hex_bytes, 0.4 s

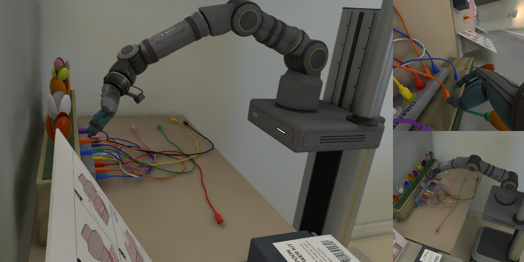R -224 290 770, -59 78 -20, 27 -3 -96, 8, tips 16 25 104, 18 53 105, 5 38 52. Base. Camera 413, 3 33 94, 100 -10 0

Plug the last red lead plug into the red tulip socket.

9318FA6DF6E292EB0EE097E27F18007CD8028068007F6857800800800
